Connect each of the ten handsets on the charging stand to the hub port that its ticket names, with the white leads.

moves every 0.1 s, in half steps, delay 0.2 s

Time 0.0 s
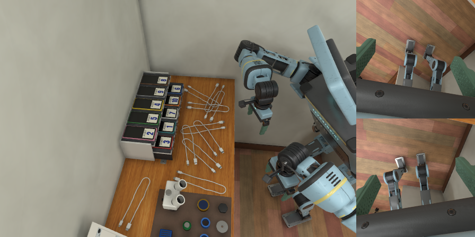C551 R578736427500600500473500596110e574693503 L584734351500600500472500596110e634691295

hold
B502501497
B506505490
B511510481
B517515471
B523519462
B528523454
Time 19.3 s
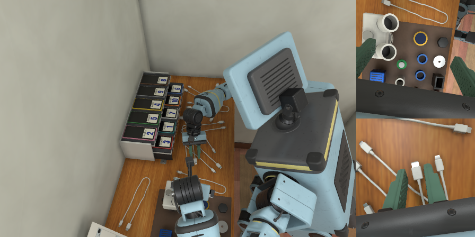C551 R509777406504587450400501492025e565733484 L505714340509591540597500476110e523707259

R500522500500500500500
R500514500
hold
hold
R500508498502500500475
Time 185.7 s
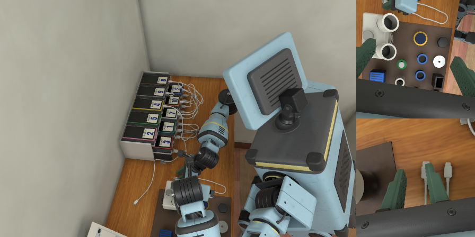C551 R487770380441580502514508599029e549721449 L506714340510591540597500476110e524707259

hold
R500520508500496500500
R499538514500494500500
R499544512
R500536504
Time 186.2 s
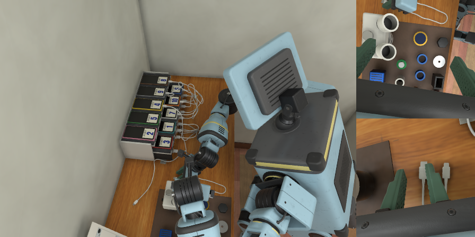C551 R487774381441580500512508599029e550724451 L506714340510591540597500476110e524707259

R500528500
R500522500
R500512500
hold
hold
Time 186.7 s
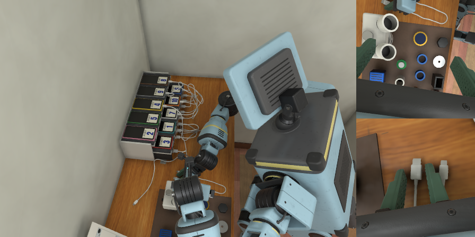C551 R487780382440580500511508599028e551728451 L506714340509591540597500476110e524707259

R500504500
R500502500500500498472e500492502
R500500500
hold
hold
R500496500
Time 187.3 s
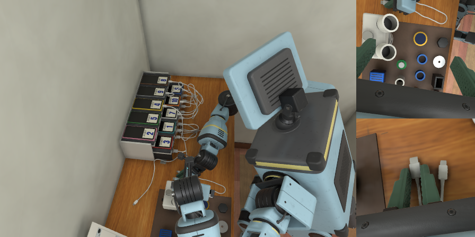C551 R487780382441581500511508599015e550726451 L506714340510591540597500476110e524707259

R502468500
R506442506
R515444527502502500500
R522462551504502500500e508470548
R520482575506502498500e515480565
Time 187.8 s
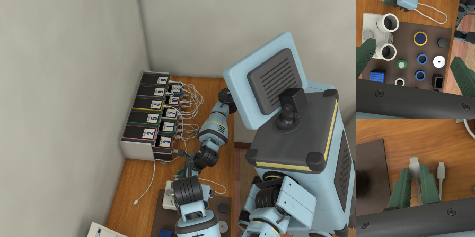C551 R488771384441580501512508599015e550722455 L506714340510591540597500476110e524707259

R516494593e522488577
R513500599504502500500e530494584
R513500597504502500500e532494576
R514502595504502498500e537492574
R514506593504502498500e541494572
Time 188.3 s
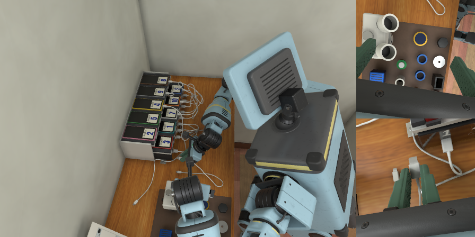C551 R493769408441580505513504599015e557718475 L505714340510591540597500476110e524707259

R510522579504502498500
R503536560504502500500
R486530535
R473514515
R478504505
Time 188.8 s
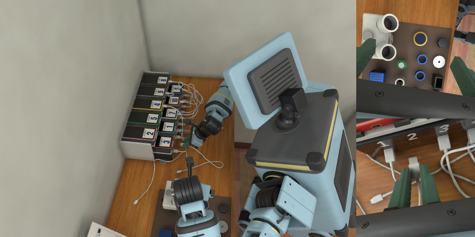C551 R494774427441581508515501599015e565721488 L506714340510591540597500476110e524707259

hold
R500500500500500500500
hold
hold
R494500500
R488500501
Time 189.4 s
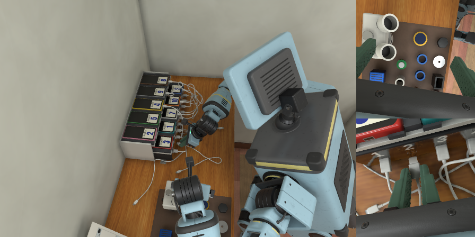C551 R492775428442581509515500599015e565721487 L506714340510591540597500476110e524707259

R488500501
R488500501
R482500501
R476500505
R468498506e492496490
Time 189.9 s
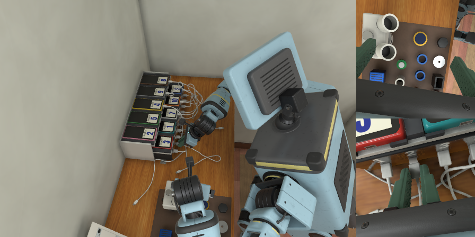C551 R489775428443582508515500599015e564721486 L506714340509591540597500476110e524707259

R462498506e492494490
R466494506
hold
R476492505
hold
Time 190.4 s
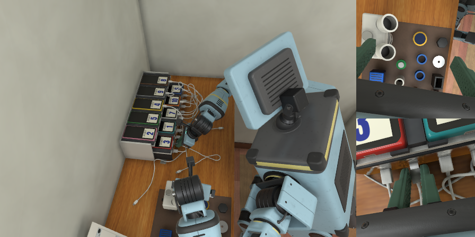C551 R487776428444583508515500599015e563720484 L506714340509591540597500476110e524707259

R478492503
R488492503
R496492502
R506492500
R514492499
R514498499
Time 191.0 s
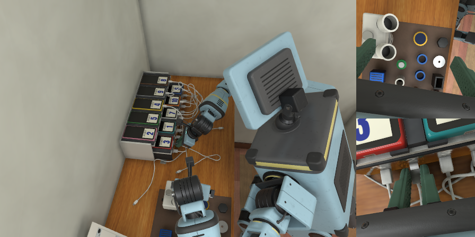C551 R487776428443582508515500599015e563721485 L505714340510591540597500476110e524707259

hold
hold
hold
R494500500
R488500501
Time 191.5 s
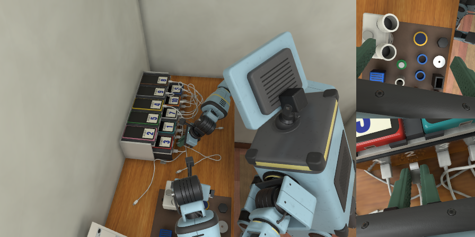C551 R489775428442581508515500599015e564721486 L505714340510591540597500476110e524707259

R486500501
R486500501
R482500501
R474498505
R466498506
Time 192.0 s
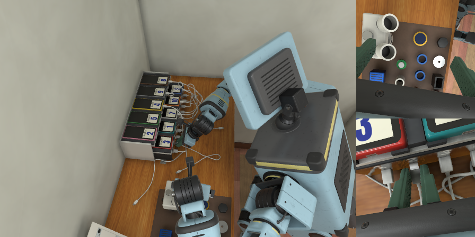C551 R487775428443582509515500599015e563721485 L506714340509591540597500476110e524707259

R460498506
R466496506
hold
hold
hold
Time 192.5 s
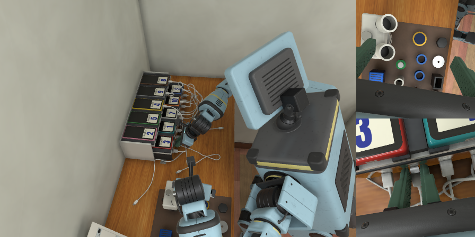C551 R486776428445583508515500599015e563721484 L506714340509591540597501476110e524707259

R484494503e502494504
R498494502e504496506
R512494499e506496508
R526498495
R536502496
R534500498
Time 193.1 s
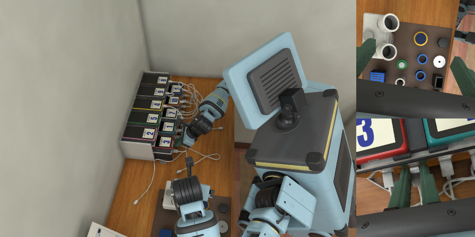C551 R487775428442581509515500599015e564720486 L505714340510591540597500476110e524707259

R520500497
hold
hold
hold
R512502497499500484500
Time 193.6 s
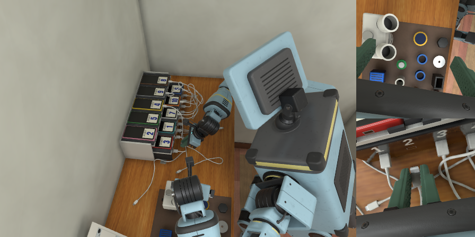C551 R493775427442581509515500599015e565721487 L505714340510591540597500476110e524707259

R524502493496500468500
R531502489496500462500
R531504489496500464500
R533508490496500464500e491492488
R532516492496500466500
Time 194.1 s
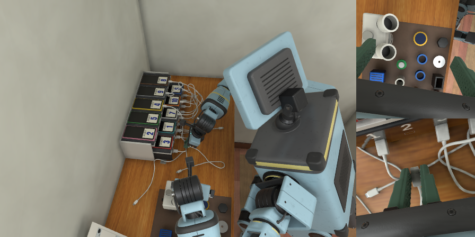C551 R499776425464593506515500599015e563719485 L505714340510591540597500476110e524707259

R524524493497500480500
R516528497498500492510
R508518500500500498507
R502506500
hold
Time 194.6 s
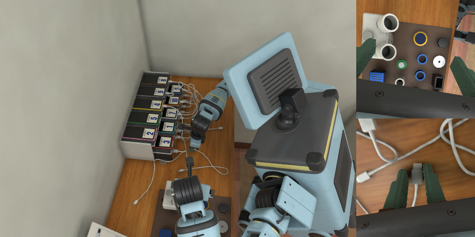C551 R505781424480598503515500599024e562721483 L506714340510591540597500476110e524707259

R500498500
R502482500500500506500
R504468500501500514500
R508470498505500524500
R510478498505500530504
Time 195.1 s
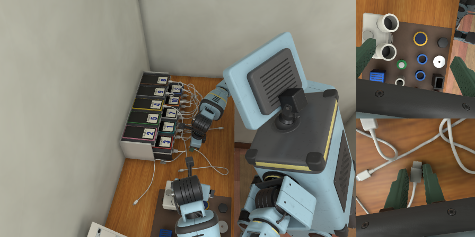C551 R505778424475597504515500599022e563719485 L505714340510591540597500476110e524707259

R512482499504500532500e513488519
R512486499505500530500
R508492498503500520500
R502498500
hold
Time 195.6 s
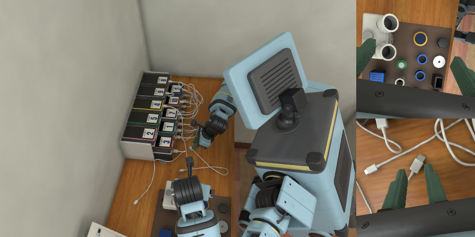C551 R508773423451587508515500599026e566717489 L506714340510591540597500476110e524707259

hold
hold
hold
R498500500500514500500
R496502500500530500500
R494504500500534500500
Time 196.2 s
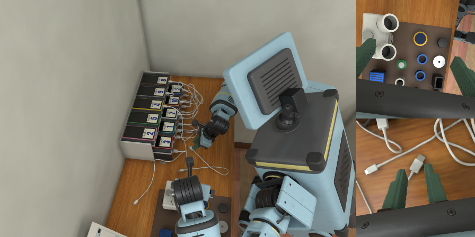C551 R508773423451587510519500598026e565718488 L506714340510591540597500476110e524707259

R496504500500534500500
R496504502500534500500e481502471
R496504500500536500500
R496504500500536500500
R496506500500534500500
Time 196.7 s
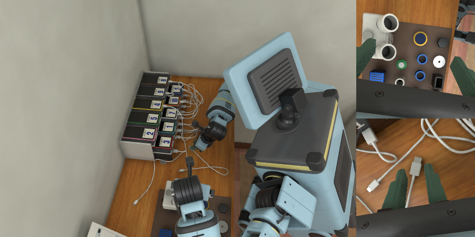C551 R507774423457587525550500587026e560719480 L506714340510591540597500476110e524707259

R496506500500534500500
R498508498500534500500
R498518498500528500500e489510473
R498526500500522500500
R498526500500512500500
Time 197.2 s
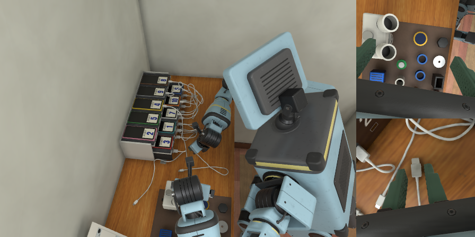C551 R506777423467587537574500567026e556723472 L505714340510591540597500476110e524707259

R500524500500504500500
R500514500
hold
hold
hold
R500506500498500500474
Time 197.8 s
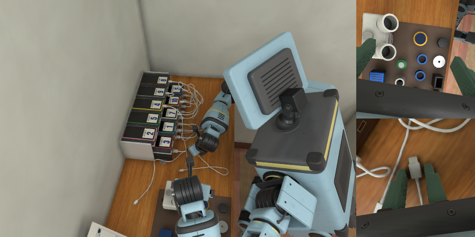C551 R506781423469586540578500563026e556725470 L506714340510591540597500476110e524707259

hold
hold
hold
R496494498500492500500
R496474500500482500500
R496458502500476500500
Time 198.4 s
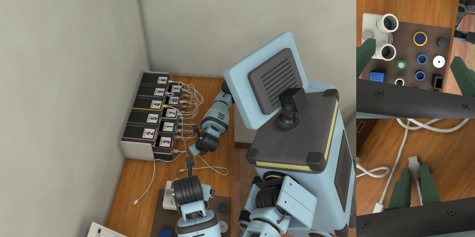C551 R506781423469587539578500563015e556725471 L506714340510591540597500476110e524707259

R496460502500470500500
R492470502500468502500e511474527
R488476503500468502500e513476529
R486484505500466500500e513482527
R480492509500466500500e515488527
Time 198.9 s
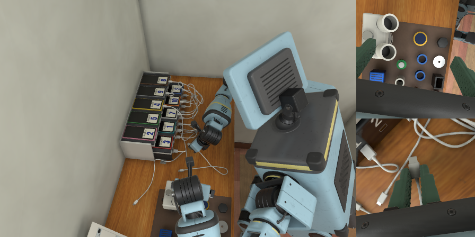C551 R504772423459586530559500581015e558718477 L506714340510591540597500476110e524707259

R477500511500466500500
R477506511500468502500
R480516509500468502500
R480522507500468502500
R476520507500474500500
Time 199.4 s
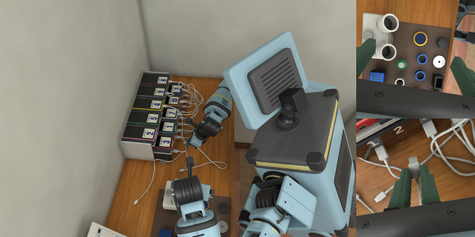C551 R499772426451586516531500595015e563718485 L506714340510591540597500476110e524707259

R470514505500484500500
R474506503
R488502501
hold
hold
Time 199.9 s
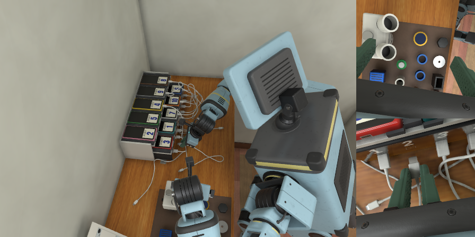C551 R492775427449586508515500599015e564720486 L505714340510591540597500476110e524707259

R494502502
R486502503
R484500503
R486500501e494492494
R484500501
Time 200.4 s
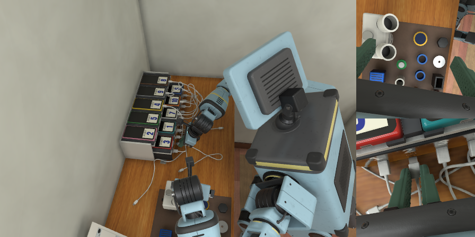C551 R490776428449586508515500599015e563720485 L505714340510591540597500476110e524707259

R478500503
R474500505
R472502507
R478502505
hold
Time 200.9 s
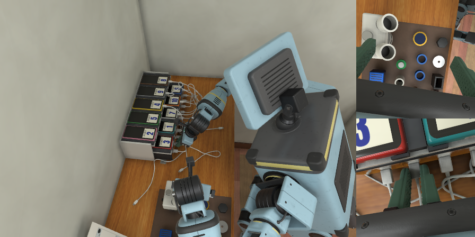C551 R487776428451587507515500599015e562719483 L506714340509591540597500476110e524707259

hold
R488502503
R496502502500500506510
R498502502500500504507
hold
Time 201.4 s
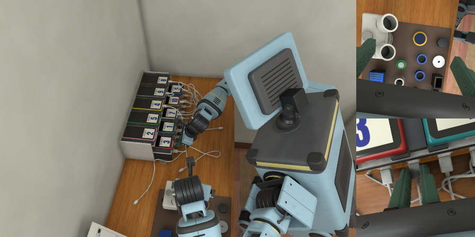C551 R487775428450586508515500599022e562719483 L506714340510591540597500476110e524707259

hold
R504496500500498502500
R516480495500492502500
R529464489502484500500
R525466483502466500500
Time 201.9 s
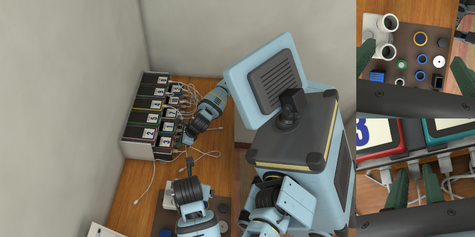C551 R488774428449586506513500599022e563719485 L505714340510591540597500476110e524707259

R515478479500450500500e517484523
R507488474500442498500e517488523
R507494472500440498500e511496515
R509496470500440498500e508504510
R509496470500440500500e506504506
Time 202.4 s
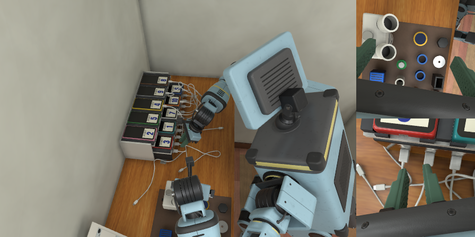C551 R493769422452586484468500595022e567715490 L506714340510591540597500476110e524707259

R510500468500440500500
R509498470500440500500
R511502471500440500500
R511500471500438500500
R513504473500438500500
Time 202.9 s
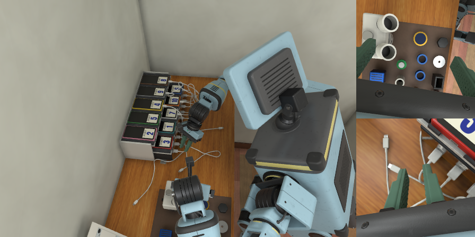C551 R495768414468586461422500563022e567718490 L506714340510591540597500476110e524707259

R513504475500440500500
R513508477500440500500e479512469
R511508477500440500500
R511512478502440500500
R511514480502444502500
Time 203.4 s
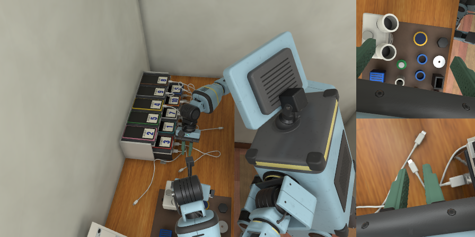C551 R499769407495586450401501511022e562723482 L506714340510591540597500476110e524707259

R507508488500464502500
hold
hold
hold
R496520504502508500500
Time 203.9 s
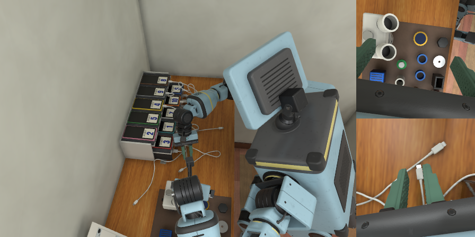C551 R500771404508586450401500484022e558725476 L506714340510591540597500476110e524707259

R494538508502514500500
R496542508500510500500
R498534504
R500528500500502500500e502508500
R500520500
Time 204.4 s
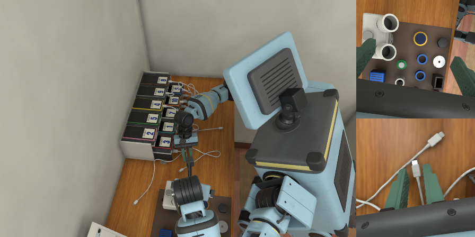C551 R500779405505587451400500490022e560729477 L506714340510591540597500476110e524707259

R500510500
R500508500
hold
hold
R500508500500500500478
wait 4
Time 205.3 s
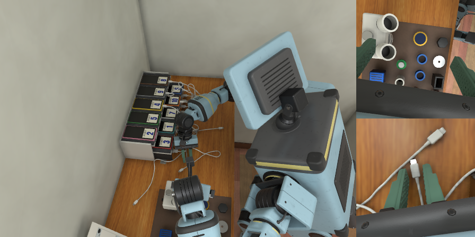C551 R500781405505587450400500491022e560729477 L506714340510591540597500476110e524707259

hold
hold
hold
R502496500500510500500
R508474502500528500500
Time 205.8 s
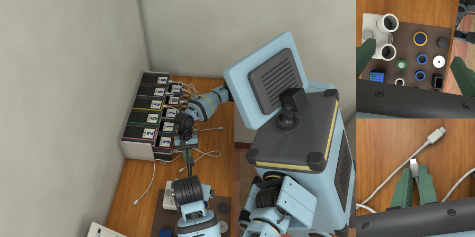C551 R500781405505587450400500491011e560729477 L506714340510591540597500476110e524707259

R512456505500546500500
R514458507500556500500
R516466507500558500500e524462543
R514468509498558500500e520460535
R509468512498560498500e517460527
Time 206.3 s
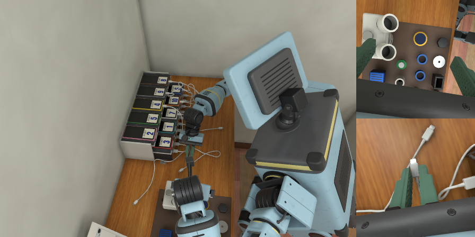C551 R503773407483587453405499532012e565723487 L506714340510591540597500476110e524707259

R507470514498562498500
R501470518500562500500
R495472520500560500500
R489474523500560498500
R483478523500560500500
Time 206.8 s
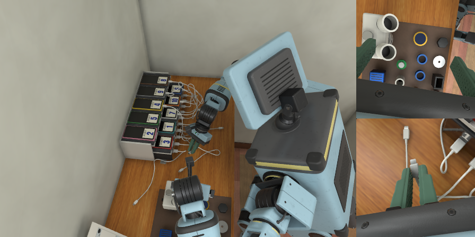C551 R503764411460586469438500578011e568713492 L506714340510591540597500476110e524707259

R479482523500562500500
R475488521500562500500e479478471
R469496519500560500500
R463504516500560500500
R459508514500548500500
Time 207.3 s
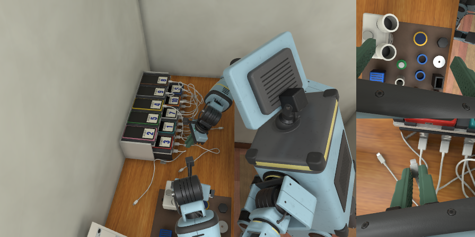C551 R497760417450586495491500600011e564708486 L506714340510591540597500476110e524706259

R459506510500528500500
R470504507500512500500
R486500501
hold
R500500500
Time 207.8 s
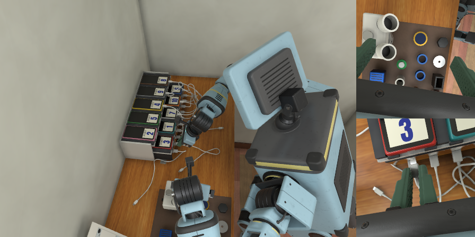C551 R489761419451587508515500599011e559709478 L505714340510591540597500476110e524707259

hold
R498502500498500494500
R498500500497500480500
R498500500496500468500
R496500500496500466500
R498500500495500474500e487492473
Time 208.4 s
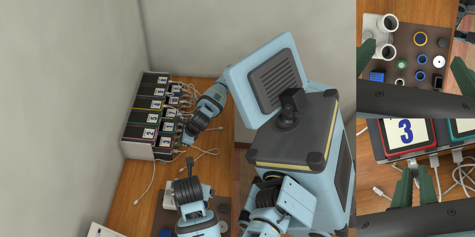C551 R488761420459591506515500599011e558709476 L506714340510591540597500476110e524707259

R500500500
R500498500500500498500
hold
hold
hold
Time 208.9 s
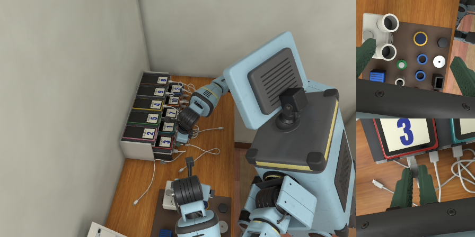C551 R488761419474596504515500599011e556708472 L506714340510591540597500476110e524706259

R496500502
R492500502
R490500502
R486500503
R484500503
R482500503
